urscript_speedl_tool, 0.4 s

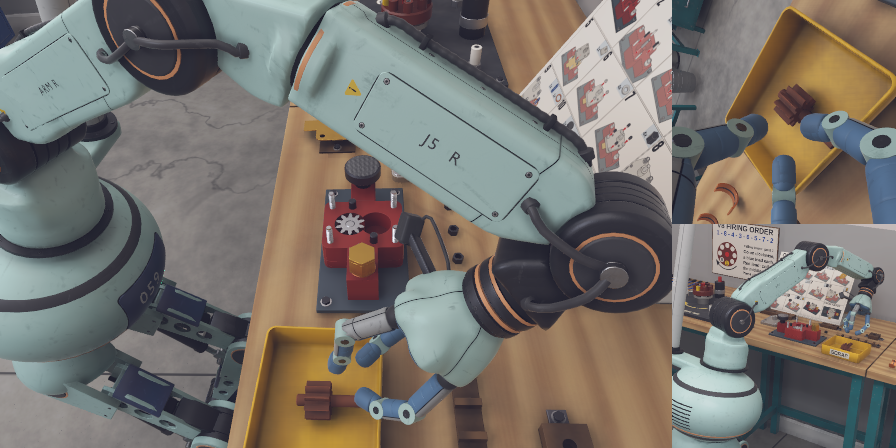R -8 450 241, -69 73 3, 73 69 -3, 28, tips 0 -22 146, 19 11 147, -19 11 146. Base. Camera 1359, -5 72 69, 100 7 0

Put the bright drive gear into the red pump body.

speedl(in_tool([0.018, -0.029, -0.042, -0.03, 0.00, -0.05]), a=5)
rq_move(205)
set_thumb([0.000, 0.000, 0.000])
set_index([0.000, 0.000, 0.000])
set_middle([0.000, 0.000, 0.000])
set_base([0.000, 0.000, 0.000])
